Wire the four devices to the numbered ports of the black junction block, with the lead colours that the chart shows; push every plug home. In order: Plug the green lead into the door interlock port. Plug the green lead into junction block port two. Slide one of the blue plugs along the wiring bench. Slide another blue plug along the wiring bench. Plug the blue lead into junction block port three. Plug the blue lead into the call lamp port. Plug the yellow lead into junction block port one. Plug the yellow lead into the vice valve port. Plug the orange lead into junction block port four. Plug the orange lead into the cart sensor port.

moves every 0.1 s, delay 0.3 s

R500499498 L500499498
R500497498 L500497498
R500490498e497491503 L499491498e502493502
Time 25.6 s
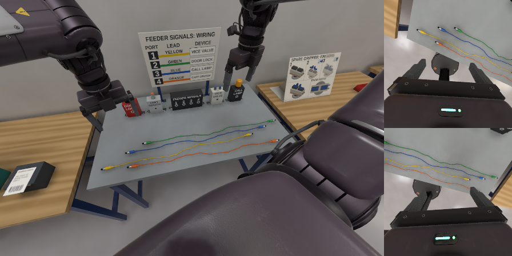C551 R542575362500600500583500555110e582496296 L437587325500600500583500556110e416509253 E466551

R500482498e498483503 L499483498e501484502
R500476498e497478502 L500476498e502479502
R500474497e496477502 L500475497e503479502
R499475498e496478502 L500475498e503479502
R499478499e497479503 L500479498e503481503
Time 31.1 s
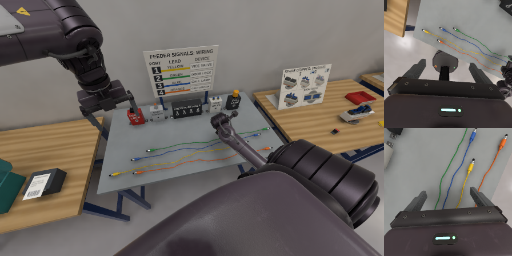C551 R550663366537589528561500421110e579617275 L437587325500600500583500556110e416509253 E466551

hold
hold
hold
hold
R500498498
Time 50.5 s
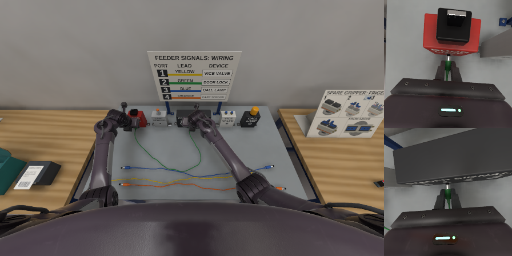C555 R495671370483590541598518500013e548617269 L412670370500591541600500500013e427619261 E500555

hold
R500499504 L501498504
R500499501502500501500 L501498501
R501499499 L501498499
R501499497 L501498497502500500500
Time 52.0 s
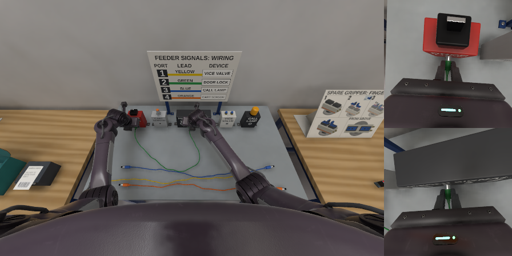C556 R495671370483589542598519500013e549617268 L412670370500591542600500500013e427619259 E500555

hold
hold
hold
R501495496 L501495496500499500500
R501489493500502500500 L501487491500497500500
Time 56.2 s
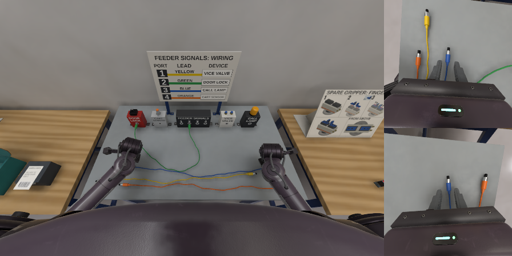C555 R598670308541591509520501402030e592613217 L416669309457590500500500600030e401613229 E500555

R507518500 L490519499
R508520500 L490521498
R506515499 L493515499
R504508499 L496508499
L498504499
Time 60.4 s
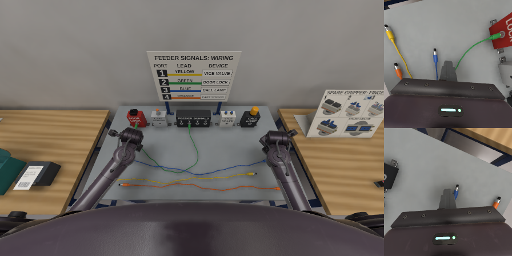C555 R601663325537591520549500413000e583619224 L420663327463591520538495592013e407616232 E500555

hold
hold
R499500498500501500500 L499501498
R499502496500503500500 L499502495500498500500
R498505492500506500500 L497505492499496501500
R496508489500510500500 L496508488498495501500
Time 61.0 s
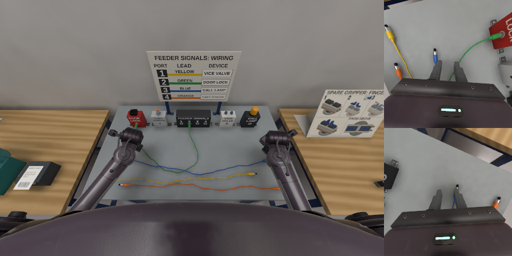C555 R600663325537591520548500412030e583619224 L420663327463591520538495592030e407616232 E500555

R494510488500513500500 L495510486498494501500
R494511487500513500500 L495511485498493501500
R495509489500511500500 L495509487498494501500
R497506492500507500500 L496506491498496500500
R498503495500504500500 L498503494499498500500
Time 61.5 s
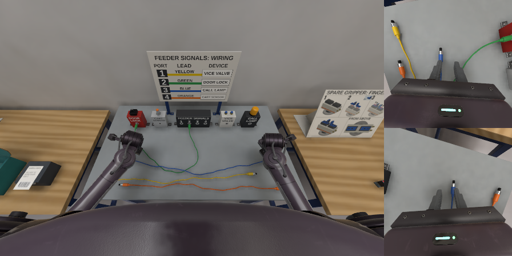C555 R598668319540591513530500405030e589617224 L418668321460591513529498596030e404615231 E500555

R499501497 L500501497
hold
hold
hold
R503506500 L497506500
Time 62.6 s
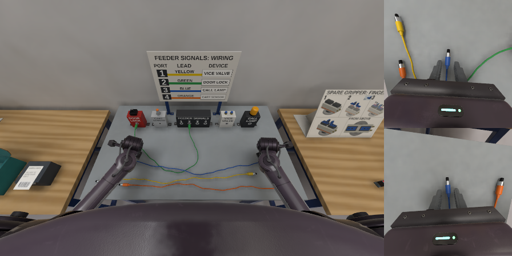C555 R600676318541591509523499403030e586618225 L414676319459591510525500597030e407616229 E500555

hold
L500499499
hold
R500500499501500500470 L500500499500500500470
hold
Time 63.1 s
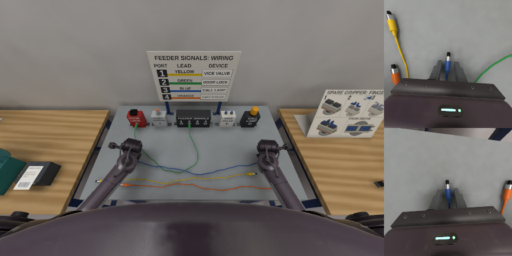C555 R602680318541591509522500403030e584619225 L413680319459591510524500597030e408617229 E500555

hold
hold
hold
hold
hold
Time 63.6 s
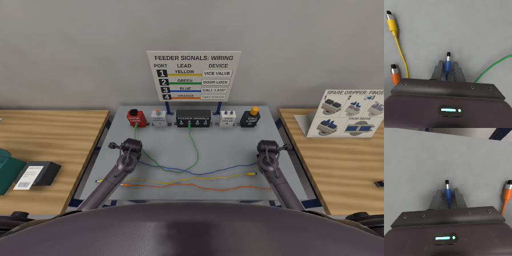C555 R602680318541591510522500403022e584619224 L413680319459591510524500597014e408617229 E500555

hold
R500498500 L500498500
R500491501500499500500 L500490501500501500500
R500482502500497500500 L501479503500503500500
R499471506500494500500 L504468508501507500500
R499464512500491500500 L508463515502511499500
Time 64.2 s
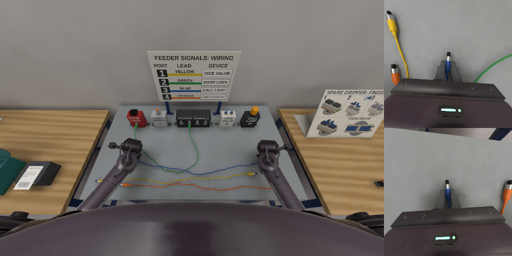C555 R602678318541591510523500403013e585619225 L413678320459591511525500597014e407616229 E500555

R499470518500487499500 L513472521502515499500
R498482522500485499500 L519485524502517499500
R497491524500484500500 L524493525503518499500
R497496523500483500500 L528496524503518499500
R496497521501483500500 L533497522502518498500
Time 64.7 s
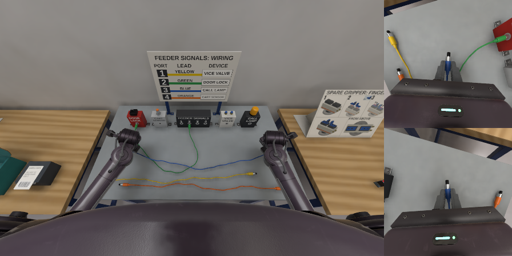C555 R601664327539590518542500409013e585619228 L419663329464591522546497588014e408617232 E500555

R495497519501484500500 L538498520502518498500
R495498518500484500500 L544498517502517498500
R494499517500484500500 L549499515502517498500
R494499515501484500500 L552500513502517498500
R493499513500484500500 L553500511502517497500
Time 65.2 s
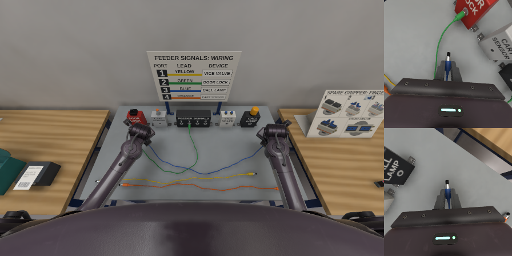C555 R599662340530591530571500429013e576622233 L441662342478590537575492565014e416620239 E500555

R493499511500484500500 L553500508501515497500
R492500510500483500500 L554501506501514498500
R491501509501483500500 L554500505501513498500
R491502507501484500500 L554501504501513498500
R491502505500484500500 L553501503501512498500
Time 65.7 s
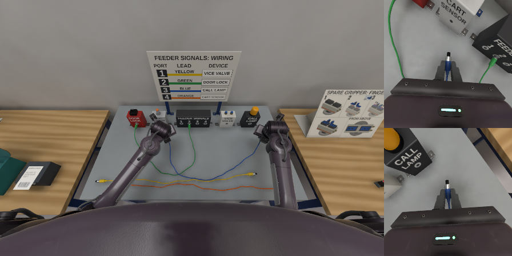C555 R595663346520591537588500452013e567624237 L468663348492590543590488542014e424622247 E500555

R490502505500484500500 L553501502501512498500
R491505508500484500500 L553503505500513498500
R493509513500484500500 L549506509500514498500e528496517
R495512522500486500500 L533512520501514497500e525495516
R497513527500488500500 L515516528500514497500e522494515
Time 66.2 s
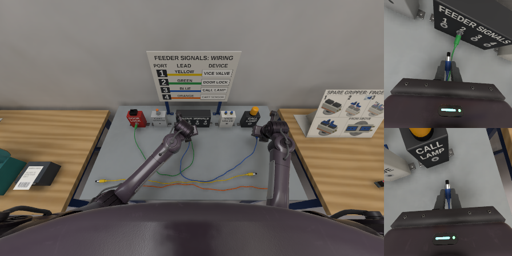C555 R590665352506590542599500485013e559625242 L501665351507590544597484517014e437622257 E500555

R498508522500493500500 L504512524500509498500
R498502513 L499504515500503499500
R499498504501500499500 L497499506500501499500
R499498499
hold
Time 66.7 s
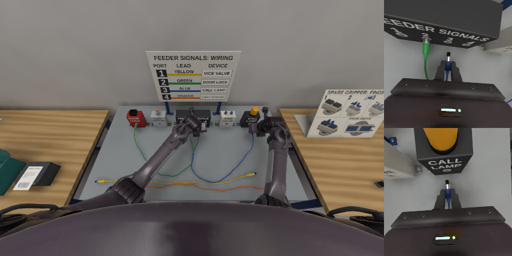C556 R588671362500591542600500500013e561622252 L508670361516589542598482500014e446619264 E500555

hold
L499500500
hold
hold
R498498499
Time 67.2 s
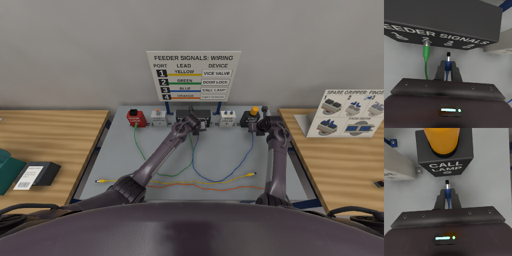C556 R589671362501590543600499500013e562623253 L508670362517589542598481500014e447619264 E500555

hold
hold
R499499499
hold
hold
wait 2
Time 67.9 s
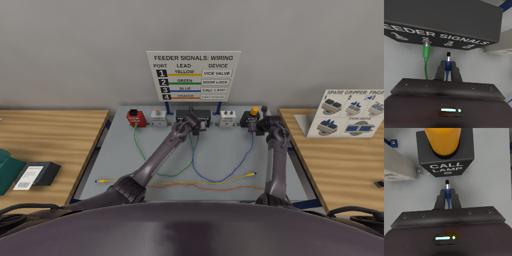C556 R588670362501590543600499500013e562623253 L508670362517589542598481500014e447619264 E500555

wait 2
R500499501500499500500 L498499501
R501499504 L497499504501501500500
R501498505 L497499505
R501498504499500500500 L497499504
R500498503 L498499503
R500499503 L498499503
R499499503 L499499503
R499498503 L499499503
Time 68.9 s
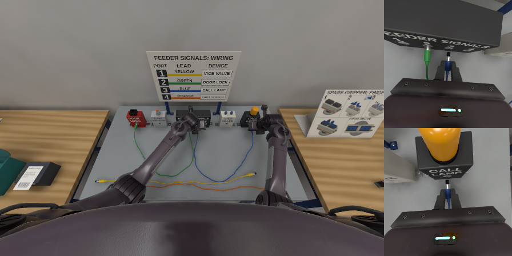C556 R589670365500591542600500501013e563622256 L507670365517589542598481499014e447618266 E500555

R499499503 L499499503
R499499503 L499499503
R499499504 L499499504
R499499506 L499499506
R499499509 L499499509
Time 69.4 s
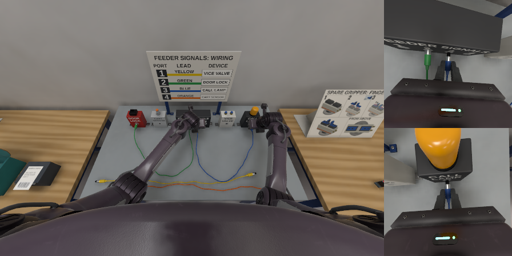C556 R589670367500591542600500501013e563621258 L507670367517589542598481499014e448617268 E500555

R499499511 L499499511
R499499511 L499499511501500500500
R499499512502500500500 L499499512
hold
R499499507
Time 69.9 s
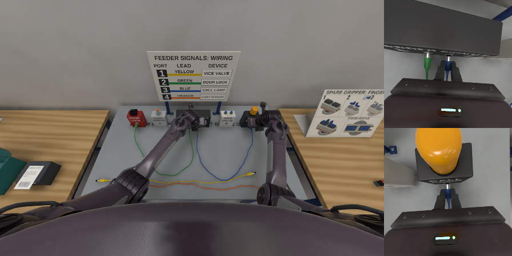C555 R589671371500591540600500501013e565620264 L507670371517590541598482499014e450615273 E500555

R499499504 L499499504
R499499501 L499499501
R499499499 L499499499
R499499497 L499499497
hold
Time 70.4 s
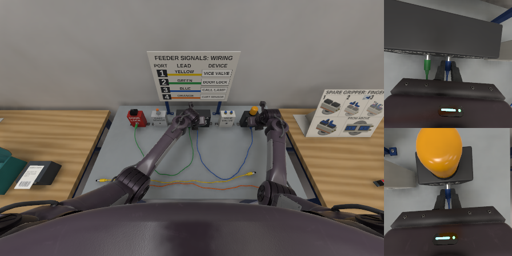C555 R589671371500591541600500500013e564620263 L507670371517589541598482499014e450615272 E500555

hold
R498499500 L498499500
R498499501 L499499501
L499499501
R499499501
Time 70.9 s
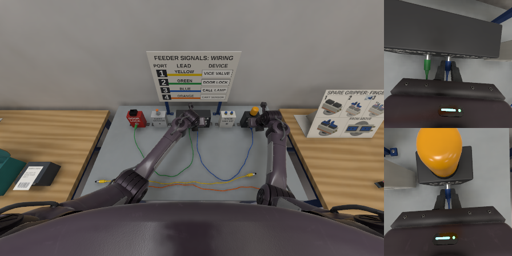C556 R589670369500591542600500500013e564620260 L507670369517589542598482499014e449616269 E500555

hold
hold
R499499500500500500517 L499499500500500500516
hold
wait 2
R499499500
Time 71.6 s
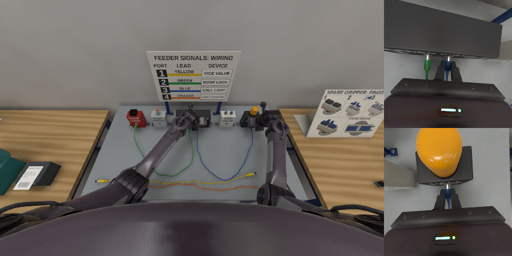C555 R589670370500591542600500500017e564620261 L507670370517589542598482499014e449616270 E500555

hold
R499495496 L499494495500499500500
R499489492501502500500 L498486490500496500500
R499483486501505500500 L491480483501492501500
R498477477500509500500 L479477474500487501500
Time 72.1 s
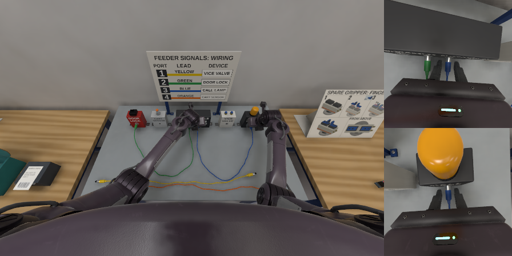C556 R589669369500591542600500500030e564620260 L506669369516589542598482500030e449616269 E500555

R495479472500513500500 L466482468500483501500
R493489471500515500500 L456493468500482502500
R492498471500515500500 L451502470499482503500
R492502472500515500500 L450505472499482502500
R493504473500515500500 L450505471499481502500
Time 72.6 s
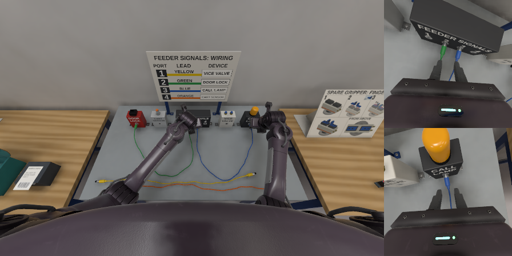C555 R588661358508591542598500481030e561624248 L493661356504589545596484524030e437621259 E500555

R493504472500515500500 L450504470499481502500
R492503472499515500500 L450504470499482502500
R492503472499516500500 L449504470498482502500
R492504472500516500500 L450504470498482502500
R492504471500515500500 L451504470498482502500
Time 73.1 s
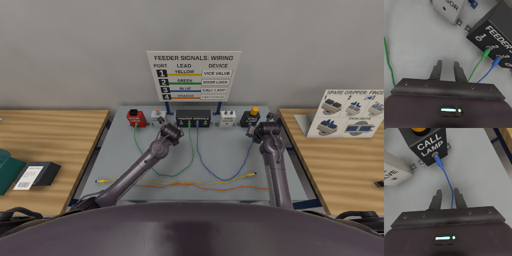C555 R584663343520591537589500453030e568624232 L466663340486590542582487556030e417620247 E500555

R492503471500515500500 L451504469498481502500
R492503472500515500500 L451504469498481502500
R492504472500515500500 L451504469498482502500
R492504471500515500500 L451504469498482502500
R492504471500515500500 L452504469498482502500
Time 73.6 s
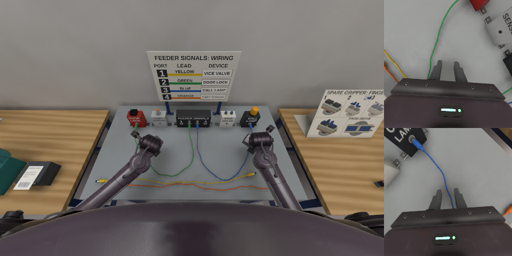C555 R580665328530591530571500429030e584618224 L439665323470591530558492581030e403614234 E500555

R493504471499515500500 L452504469498482501500
R492503472499516501500 L452503469498482501500
R492503472500516501500 L453503468498482501500
R492503472500515500500 L453504469498482501500
R492504473499514500500 L454504469498482501500
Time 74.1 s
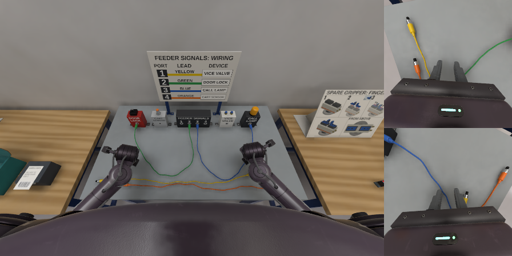C555 R575668310538591519544500410030e599610225 L410668305460591513523496597030e400610217 E500555

R493503478499512500500 L461504474498485501500
R495502484500508500500 L472503481498489501500
R498501490500505500500 L484501488499493500500
L493500494
hold
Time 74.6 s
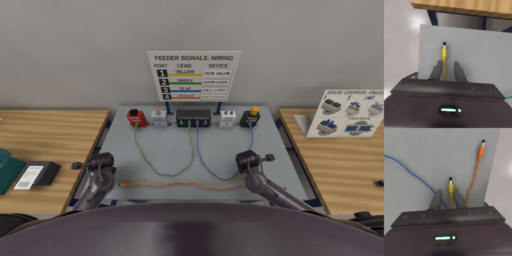C555 R572669299541591510523500403030e606605229 L389670292458591499496499600030e408610206 E500555

R500500499 L500500499500500501500
hold
hold
hold
L501499500
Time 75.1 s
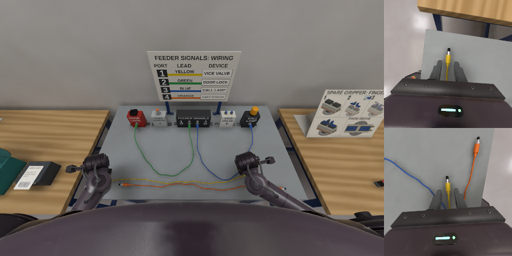C555 R571669298541591509522500402030e606605229 L388670291458591498495500600030e408610205 E500555

hold
R501500499
hold
hold
hold
R503506500 L497506499
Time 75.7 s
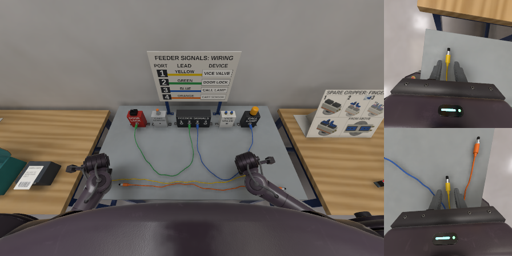C555 R572670298541591509522500402030e606605229 L389670291458591498495500600030e408610205 E500555

R506513501 L494513499
R508518501 L492518499
R509520502 L491520499499500500500
R507516501 L493515499
R504509500 L496508499
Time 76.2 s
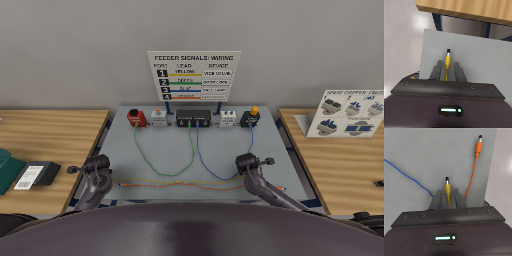C555 R574676299541591509522500402030e603607227 L386676291458591498495500600030e412612205 E500555

R502504499 L498504498
L499501499501500500500
hold
L501499499
R500499500501500500470 L501499499500500500470
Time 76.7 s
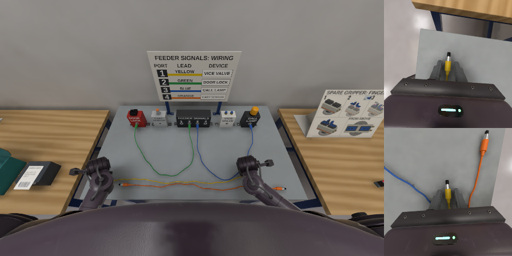C555 R576680299541591509522500403030e600610224 L384680291458591498495500600030e416615206 E500555

hold
R500499499500500500500
hold
hold
hold
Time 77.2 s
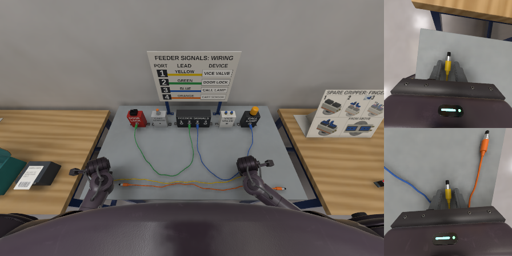C555 R576680300541591510522500402030e600609224 L384680291458591498495500600030e416614206 E500555

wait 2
R500499499 L500498500
R500493500 L500489501500501500500
R500485502500498500500 L501479504500504500500
R500474507500495500500 L503468512500509500500
R500466513500492500500 L507463523500513500500
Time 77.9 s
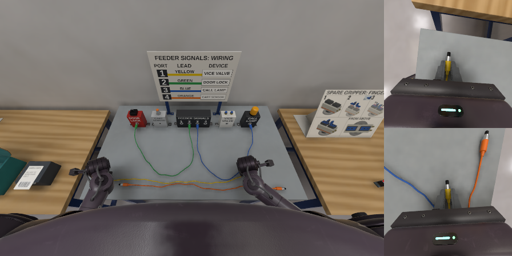C555 R576678300541591510522500403013e601609224 L384678291458591498496500600013e415614206 E500555

R498470523500489500500 L512473534501516500500
R497480531500486500500 L516487541501517500500
R496488535500485500500 L519493543501518500500
R496494536501485500500 L523496542500519499500
R495496535501485500500 L527498539501519499500
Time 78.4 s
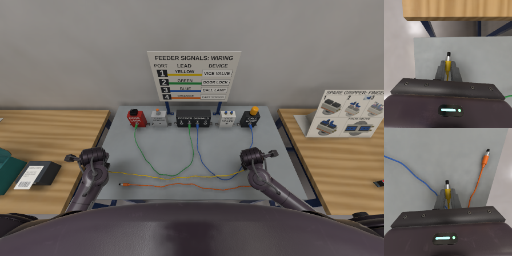C555 R575665308539591516536500407013e602609228 L388664304458591508517500598013e410614213 E500555

R494497532500485500500 L530497537501519500500
R493497529501485500500 L535497534501519500500
R492498527501485500500 L539498531501518499500
R491499526501484500500 L544499528501518499500
R490499523500484500500 L546500525501519499500
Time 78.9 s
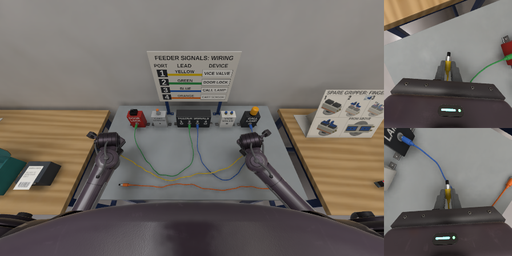C555 R572663327533591526562500421013e590617233 L402662326464591522551500586013e413619226 E500555

R489499520500485500500 L550499522501519499500
R489499518501485500500 L553500519501518499500
R488500516501485500500 L553500516501517500500
R486501514501485500500 L554500513500516499500
R485501512500485500500 L555501511500515499500
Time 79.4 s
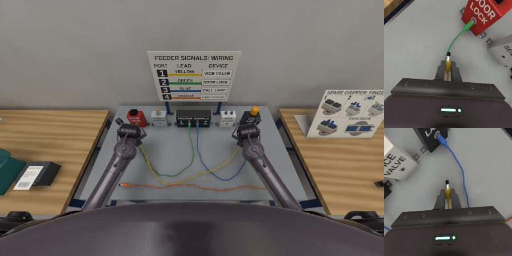C555 R567662341524591535582500443013e579621236 L428662341475591534578498562013e418621236 E500555

R485501509500485500500 L556501508500515499500
R485501508501485500500 L555501506500514499500
R485503508500485500500 L555501506501514499500e514500520
R486506512500485500500 L553503509501516499500
R489509517500485500500e487501514 L547507513500517499500
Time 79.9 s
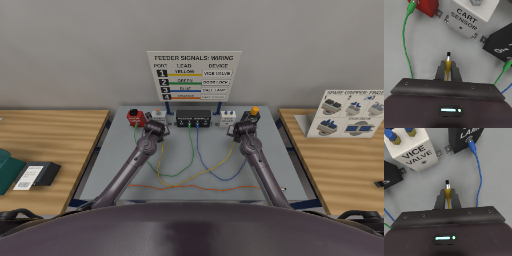C556 R559663348513590541595500470013e570624237 L459663348487591540593498536013e425622247 E500555

R494512522500487500500 L532512521500516499500
R498513525500490500500 L515515527500515499500
R498508520501494501500 L505511524500510499500
R499501512501498500500 L500504516501505499500
R499498504 L498500506
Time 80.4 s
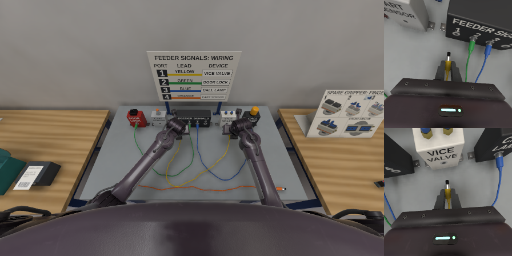C555 R553669358502591542600500496013e563624246 L482668357500591542600497507013e436622257 E500555

R500498499 L498499500500500500500
hold
L499499500
hold
hold
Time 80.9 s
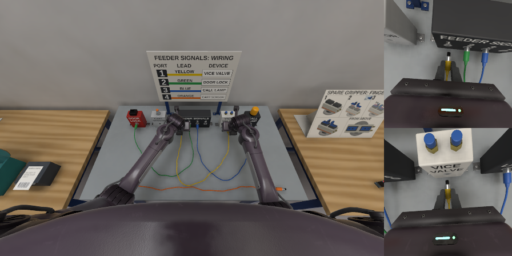C556 R553670363500590543600500500013e562623249 L483670363504591542600496500013e439621259 E500555

hold
hold
hold
hold
hold
hold
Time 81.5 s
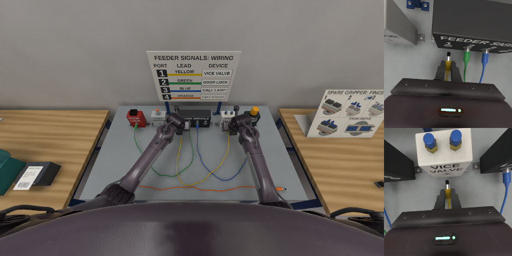C556 R553670363500590543600500500013e562623249 L483670363504591542600496500013e438621259 E500555

R500499501 L498499501
R500500504 L498499503
R500500505499500500500 L498500504
R501500504 L498500504
R500499503 L498499504501500500500
R499499503 L499499503
R500499503 L499499503
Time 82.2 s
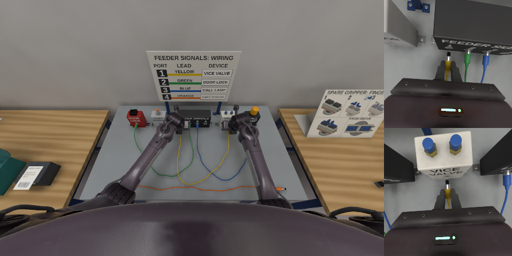C556 R553670365500591542600500500013e562623251 L482671365504591542600496500013e439620260 E500555

R500499503 L500499503
R499499503 L500499503
R499499503 L500499503
R500499505 L499499505
R500499507 L499499507
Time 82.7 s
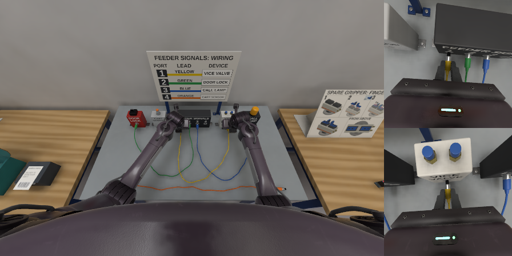C556 R553670367500591542600500500013e562622254 L482670367503590543600496500013e440620262 E500555

R500499509 L499499509
R500499510 L499499510
R500500511 L499499511
R500500513 L500499513
hold
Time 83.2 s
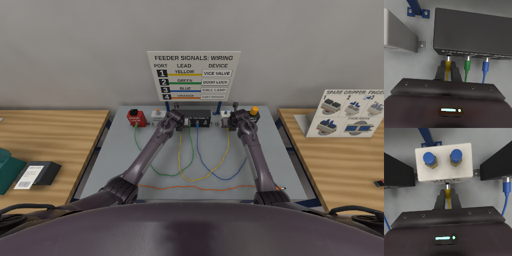C555 R553671371500591541600500500013e561622259 L482671371503591541600496500013e441619267 E500555

R500499508 L499500508
R500499505 L499500505
R500499502 L499500502
R500499500 L499500500
R500499498 L499500498
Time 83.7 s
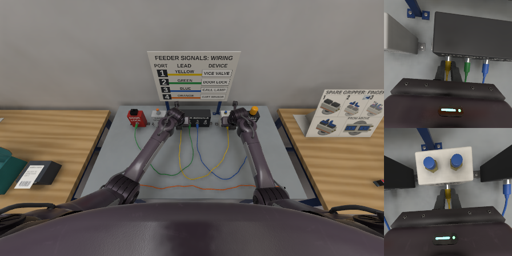C555 R553671372500591540600500500013e561621260 L482670372503591541600496500013e442618268 E500555

hold
hold
R499499500 L499500500
R499499502 L499500502
hold
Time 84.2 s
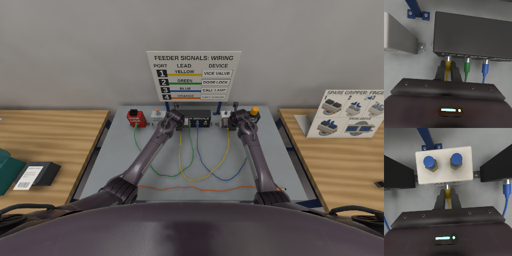C556 R553670370500591542600500500013e562622256 L482670369504590542600496500013e441619264 E500555

hold
hold
R500500501501500501517 L499500501500500500517
hold
R500499501500500500500
hold
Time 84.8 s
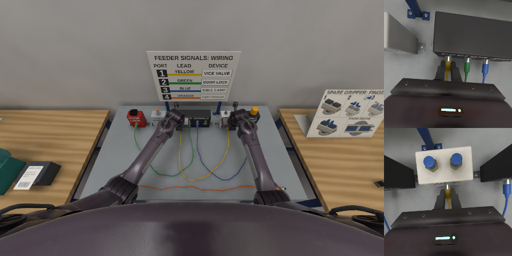C555 R553670370500591542600500500013e561622257 L482670370504591542600496500013e441619265 E500555

hold
R499499498
R499494495501501500500 L500494495501499500500
R500487491501503500500 L499487491500497500500
R503481482500507500500 L496481483500493500500
